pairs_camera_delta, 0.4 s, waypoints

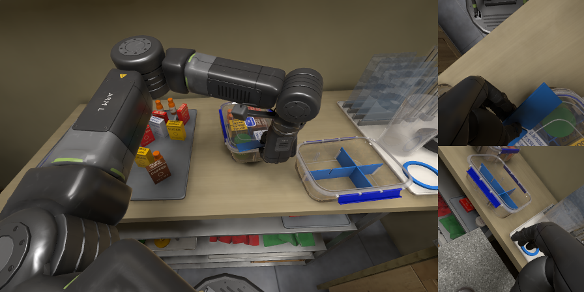R 581 158 250, 4 68 73, -44 -64 62, 96, tips 15 -12 123, 21 106 124, 4 106 125, -13 107 122, -28 104 102. L 127 -5 516, -2 -12 99, -7 -99 -12, 0, tips 16 -39 124, 21 -54 126, 4 -54 124, -13 -53 122, -28 -53 109. Base. Head 34 43. Camera 1338, -5 -68 -73

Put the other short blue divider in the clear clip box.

R: position x=+0 y=+0 z=+0 thumb thumb_x=+0 thumb_y=+0 thumb_z=+0 index index_x=+0 index_y=+0 index_z=+0 | L: position x=-1 y=-9 z=-3 rotation rx=+0.0 ry=+0.0 rz=-0.1 thumb thumb_x=-1 thumb_y=-9 thumb_z=-3 index index_x=-1 index_y=+6 index_z=-2 middle middle_x=+0 middle_y=+3 middle_z=+0 ring ring_x=+1 ring_y=+2 ring_z=-1 little little_x=+1 little_y=+1 little_z=+0 | base forward=+0 left=+0 turn_left=+0.0
